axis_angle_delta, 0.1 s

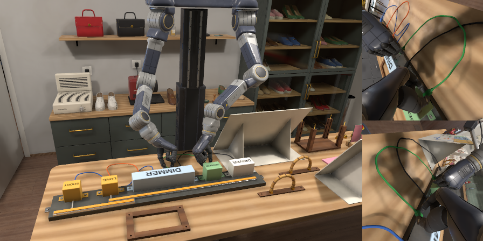R 475 -237 54, 45 -1 -89, -9 99 -6, 1, tips 15 35 124, 16 58 126, 6 45 63, -10 43 56, -22 42 51. L 476 -64 50, 32 35 -88, -8 94 34, 1, tips 16 -34 124, 16 -56 124, 7 -45 63, -10 -43 56, -22 -42 51. Base. Camera 1419 -398 704, -89 20 -41, 21 98 3

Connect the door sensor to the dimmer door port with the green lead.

right position: 0.0 0.0 0.0; rotation: -0.07 0.98 0.17 0.1; gripper: 0.0; thumb: 0.1 0.9 -0.2; index: 0.1 -0.9 -0.3; middle: 0.0 0.0 0.0; ring: 0.0 0.0 0.0; little: 0.1 -0.1 0.0
left position: 0.1 0.1 0.0; rotation: 0.75 0.31 0.58 0.1; gripper: 0.0; thumb: 0.2 -1.6 -0.5; index: 0.2 1.4 -0.6; middle: 0.0 0.0 0.0; ring: 0.0 0.0 0.0; little: 0.0 0.0 0.0
base: 0.0 0.0 0.0
